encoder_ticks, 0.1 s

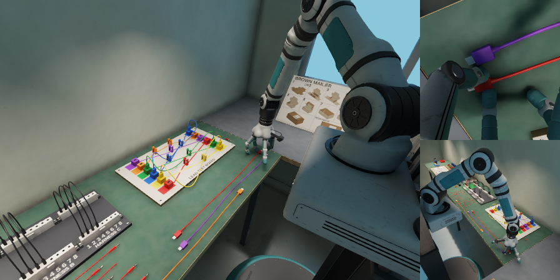R joints 49 51 109 1 24 -61, 366 -343 776, -4 6 -100, 98 19 -3, 42, tips 0 -15 146, 118 -38 124, 34 46 146, -9 11 147, -111 -36 130. Torso joints 735. Base. Camera 162 532 1367, 41 -74 -54, -85 -52 7
2601,2630,3285,2063,2320,1357,42,0,-15,146,118,-38,124,34,46,146,-9,11,147,-111,-36,130,735,0,0,2048

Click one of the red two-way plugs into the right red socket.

2602,2623,3288,2062,2324,1356,27,0,-13,146,119,-39,123,34,46,146,-8,5,144,-111,-36,129,735,0,0,2048
